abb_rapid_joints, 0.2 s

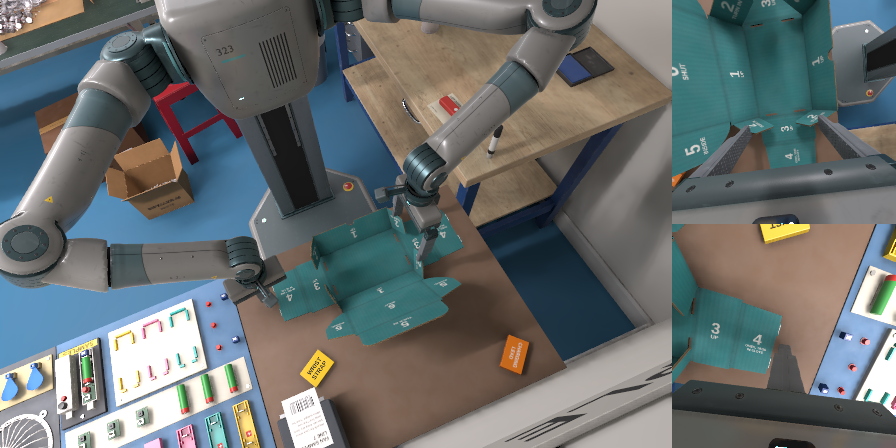R joints 94 35 -125 117 76 -63 78, 500 -199 26, 1 -7 -100, 13 -99 7, 0. L joints 101 41 -123 121 84 -58 -12, 504 187 88, 1 -11 -99, -100 1 -1, 124. Torso joints 737. Base. Camera 890 -39 999, -47 7 -88, 36 92 -12
T_ROB_R: MoveAbsJ [94.4,35.1,-125.1,117.4,76.0,-63.4,77.6], vmax, fine, tool0;
T_ROB_R: g_MoveTo 0.0;
T_ROB_L: MoveAbsJ [100.7,41.5,-122.9,121.0,83.8,-57.7,-12.0], vmax, fine, tool0;
T_ROB_L: g_MoveTo 124.1;
Set_torso [737.3];
Set_base [0.0,0.0,0.0];

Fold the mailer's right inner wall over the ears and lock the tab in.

T_ROB_R: MoveAbsJ [93.2,34.6,-125.3,116.6,74.9,-62.9,77.9], vmax, fine, tool0;
T_ROB_R: g_MoveTo 0.1;
T_ROB_L: MoveAbsJ [100.1,41.2,-123.1,120.3,84.4,-57.4,-12.7], vmax, fine, tool0;
T_ROB_L: g_MoveTo 124.2;
Set_base [0.0,0.1,0.0];
